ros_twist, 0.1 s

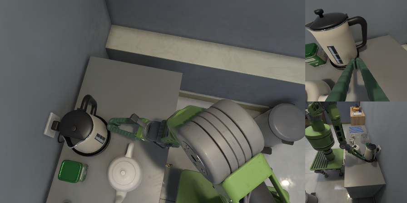R 632 -356 888, 71 -9 -70, -13 -99 0, 0. Camera 441 -187 1900, 5 -28 -96, -98 -20 1

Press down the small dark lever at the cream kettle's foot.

twist: {linear: {x: -0.004, y: 0.002, z: -0.046}, angular: {x: 0.00, y: 0.00, z: 0.00}}
gripper: {position: 0.001}
